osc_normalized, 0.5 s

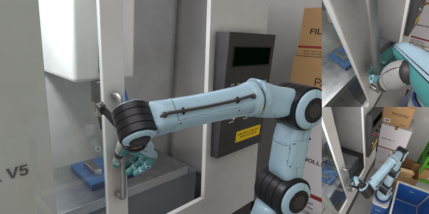R 530 260 1122, 53 18 -83, 31 -95 -1, 5, tips 22 53 146, 29 70 151, 4 81 150, -15 66 145, -33 69 130. Camera -68 626 1473, 74 -63 -25, -64 -77 4

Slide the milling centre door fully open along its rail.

[-0.168, -0.094, 0.000, 0.004, 0.007, 0.183, 0.57, -0.016, -0.110, 0.006, -0.003, 0.079, -0.008, 0.005, 0.056, -0.001, 0.000, 0.068, 0.000, 0.000, 0.062, 0.000]
